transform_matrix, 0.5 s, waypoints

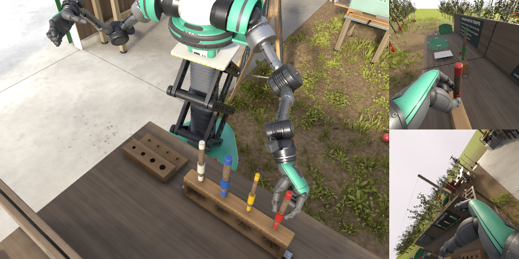R 489 -270 424, 35 94 4, 93 -34 -9, 96, tips 15 -12 123, 21 106 124, 4 106 125, -13 107 122, -28 104 102. L 668 582 192, 57 -11 -82, -16 -99 1, 7, tips 15 -32 124, 16 -65 125, 7 -44 70, -10 -41 62, -21 -40 56. Base. Camera 1144 566 953, -61 -32 -73, -47 88 0
right matrix: 0.074 0.935 0.348 0.489 -0.073 -0.343 0.937 -0.270 0.995 -0.095 0.043 0.424; gripper: 0.096; thumb: 0.015 -0.012 0.123; index: 0.021 0.106 0.124; middle: 0.004 0.106 0.125; ring: -0.013 0.107 0.122; little: -0.028 0.104 0.102
left matrix: 0.806 -0.164 0.569 0.668 -0.126 -0.986 -0.105 0.582 0.578 0.013 -0.816 0.192; gripper: 0.007; thumb: 0.015 -0.032 0.124; index: 0.016 -0.065 0.125; middle: 0.007 -0.044 0.070; ring: -0.010 -0.041 0.062; little: -0.021 -0.040 0.056
base: 0.000 0.000 0.000

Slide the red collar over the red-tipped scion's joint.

right matrix: 0.074 0.934 0.348 0.489 -0.073 -0.343 0.936 -0.270 0.995 -0.095 0.043 0.424
left matrix: 0.807 -0.164 0.568 0.660 -0.126 -0.986 -0.106 0.583 0.577 0.014 -0.816 0.195; gripper: 0.012; thumb: 0.015 -0.029 0.124; index: 0.016 -0.068 0.125; ring: -0.010 -0.040 0.062; little: -0.021 -0.040 0.057
